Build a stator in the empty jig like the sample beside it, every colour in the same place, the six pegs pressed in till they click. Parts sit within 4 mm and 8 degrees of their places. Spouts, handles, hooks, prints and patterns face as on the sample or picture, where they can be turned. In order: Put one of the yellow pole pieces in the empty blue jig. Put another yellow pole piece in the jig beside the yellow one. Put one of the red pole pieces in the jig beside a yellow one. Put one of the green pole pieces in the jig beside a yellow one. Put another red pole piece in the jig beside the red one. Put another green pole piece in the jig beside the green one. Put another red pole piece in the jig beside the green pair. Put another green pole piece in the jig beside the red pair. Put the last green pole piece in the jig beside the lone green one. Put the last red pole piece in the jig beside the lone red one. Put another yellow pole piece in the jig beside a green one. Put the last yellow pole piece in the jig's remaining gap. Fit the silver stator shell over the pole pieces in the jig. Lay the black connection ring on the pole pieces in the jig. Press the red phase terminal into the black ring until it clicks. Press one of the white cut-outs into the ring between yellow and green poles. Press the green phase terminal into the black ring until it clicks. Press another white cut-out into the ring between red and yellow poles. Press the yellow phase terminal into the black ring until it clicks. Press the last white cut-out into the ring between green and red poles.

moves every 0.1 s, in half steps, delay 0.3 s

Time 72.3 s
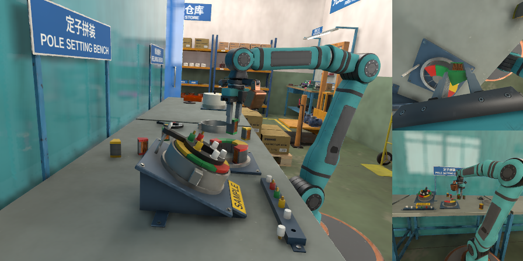C513 R537549494500600500573500568037

R493486437500454500500
R494488439500452500500
R494488438500452500500
R494490438498452501500
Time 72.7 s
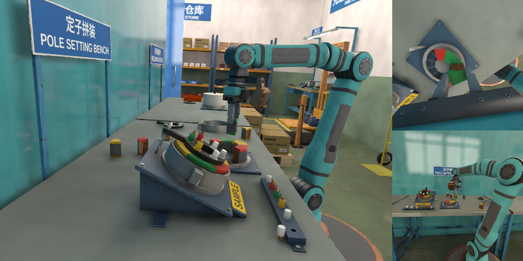C513 R536547483500600500551500586037

R494492437498454501500
R493496438500454500500
R492498439500454500500
R494506442500456500500
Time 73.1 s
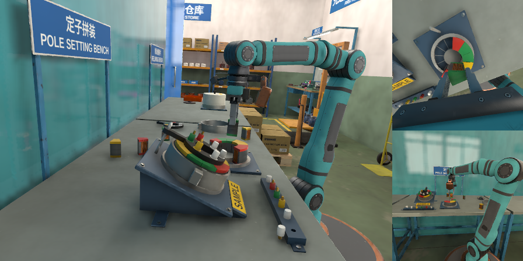C513 R535545473500600501524499597037

R495514450500458500500
R498516466500468500500
R500514482498476500500
R503508494
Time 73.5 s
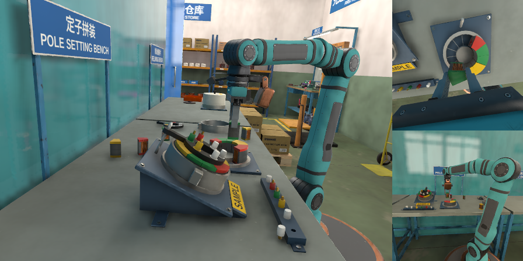C513 R533546460500600501492499600037

hold
R504498501
R502496500
hold
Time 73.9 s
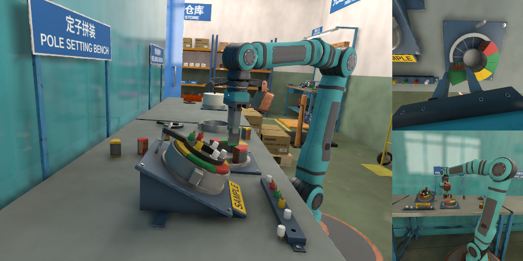C513 R532549457500600500479500598037

R502498500
R503512503
R503528503500500498500
R505546503
R505556503500502498500
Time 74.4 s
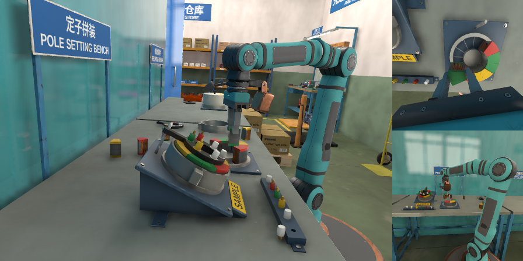C513 R532550457500600500479500598037

R505554503
R505544503
R504532503
R504524503
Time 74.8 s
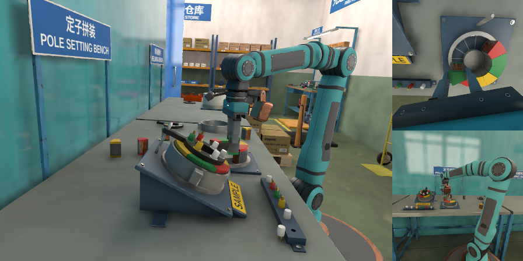C513 R533560457501600500480500598037

R504522501
R504518499
R504510499
hold
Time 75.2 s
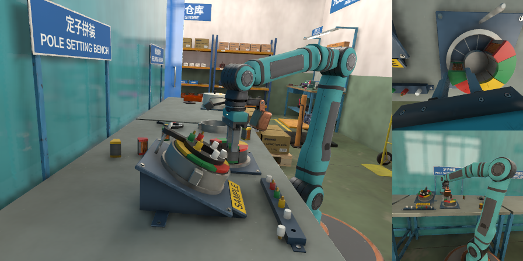C513 R533566458501600500480500598037

hold
R502498500500500500514
hold
hold
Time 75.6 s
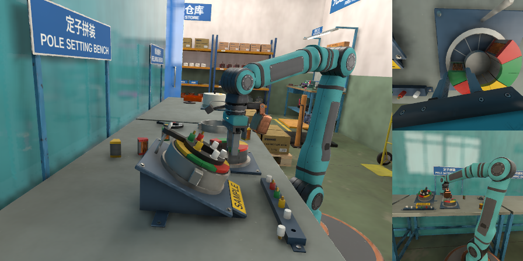C513 R533567457501600500480500598037

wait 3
R504480503
R502460502
R496438509500504500500
R486430518500508500500
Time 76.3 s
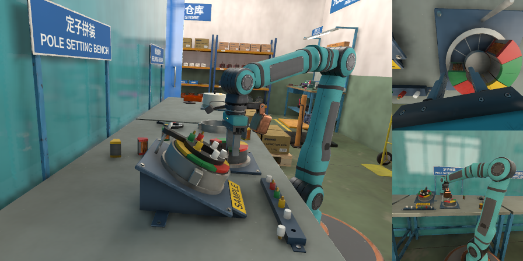C513 R533567457501600500480500598051

R471438535500520500500
R458450551500530500500
R450466563500540500500
R445476567502544500500
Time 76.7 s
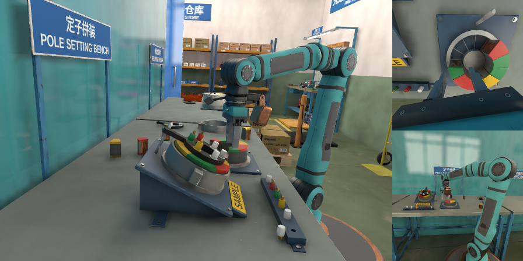C513 R532559459501600500482500598051

R443486568502544500500
R444492568502544500500
R442498568500546502500
R444500566500546502500
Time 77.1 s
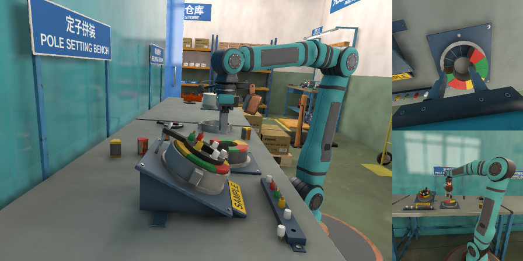C513 R523551470502600500506500600051

R444502567502546501500
R444504568503544501500
R443506568503546501500
R443506567501546502500
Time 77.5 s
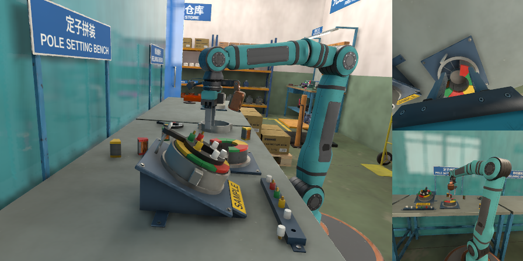C513 R512551481501600499533500594051

R443508566500546500500
R443510567500544500500
R444508568501544502500
R443508569501544501500
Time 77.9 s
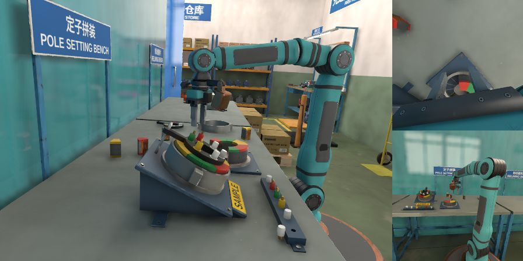C513 R503552492501600500555500583051

R444508568501546501500
R443510567502546501500
R443510567502546501500
R445512567502544501500
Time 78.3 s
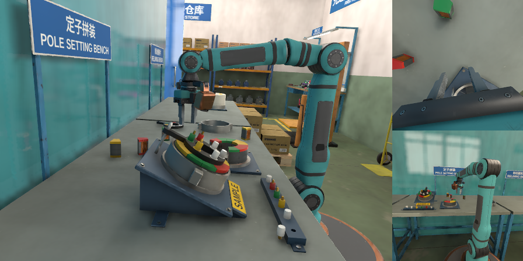C513 R493554503501600499576500565051

R443512567500544500500
R445514567500544500500
R449514562499542502500
R454514555501538502500
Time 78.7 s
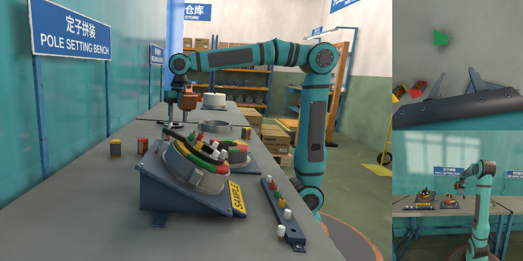C513 R481557517501600500592499538051

R466512541502530502500
R477510527502520500500
R490506515
R499500506500504500500
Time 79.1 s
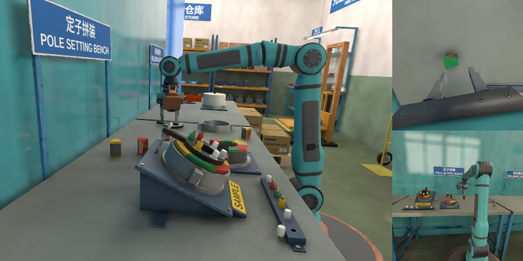C513 R472560527500600499599500514051

hold
hold
R502498500
R502500500
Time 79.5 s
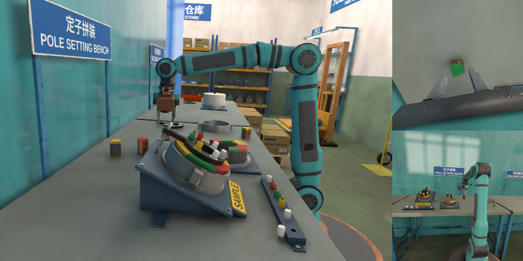C513 R470561530501600499600500508051

R502510500
R502524500
R502534500
R502538500
R504530500
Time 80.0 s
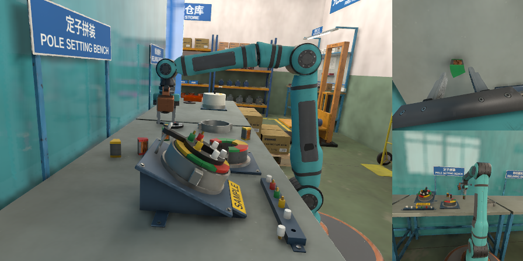C513 R470562530501600499600499507051

R504522500502498502500
R502510500
hold
R502498500500500500500
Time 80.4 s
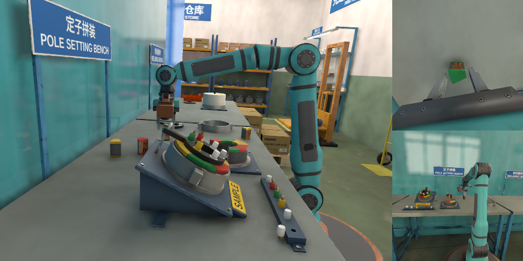C513 R470569530500600500600500508051

hold
hold
hold
hold
R502498502
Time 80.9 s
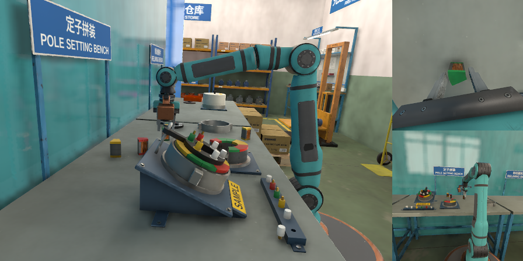C513 R470570529500600500600500508051

hold
hold
hold
R502496500500500500475
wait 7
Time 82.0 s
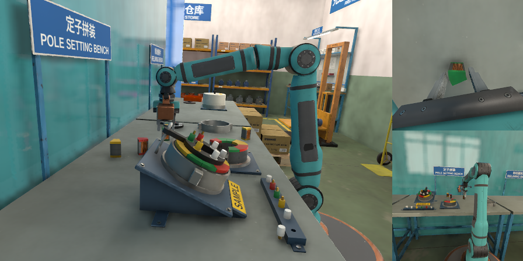C513 R470570530500600500600500508048

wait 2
R504480498
R509462493500498500500
R524440476500492500500
R540426455500482500500
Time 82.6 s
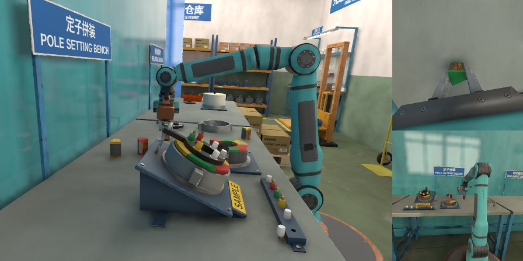C513 R470570530500600500600500508037

R557426433500470500500
R567432418498462500500
R573442409498456500500
R574448405498456500500
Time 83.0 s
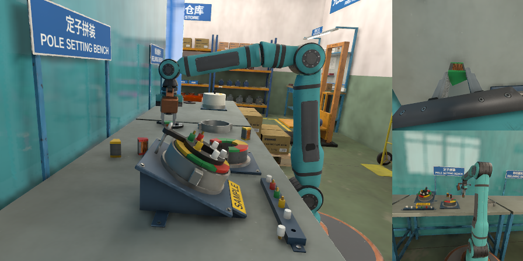C513 R475559523500600501598500517037

R579452403500454500500
R579456402500454500500
R580458401500454500500
R579462400498454499500
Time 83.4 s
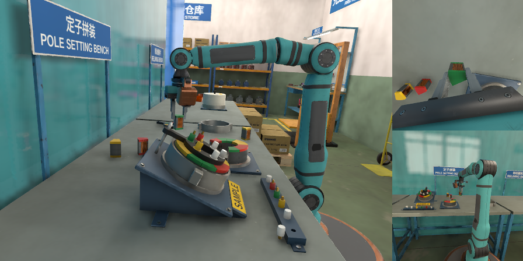C513 R488550507500600500591500543037

R580466400498454499500
R582468399498454499500
R581472398497454500500
R583478399497454500500
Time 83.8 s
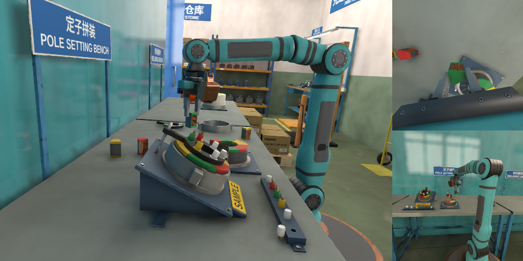C513 R500544491500600501577499563037

R581492398499454498500
R580504403500456500500
R567524416500460500500
R552538437498466501500
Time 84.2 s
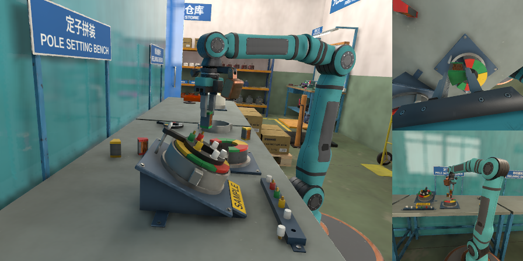C513 R515540471500600500554500584037

R533544462497474499500
R516536480497482499500
R508522493
R504506499500496500500
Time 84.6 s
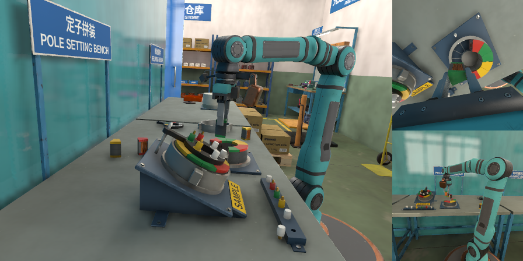C513 R525546459500600500535500594037

hold
hold
hold
R503512501
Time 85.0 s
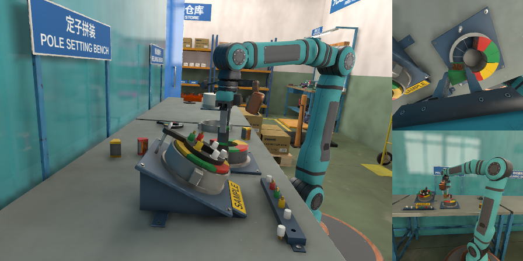C513 R526549458500600500531500595037

R504528501
R507550502
R507556502
R507554502
R504542501
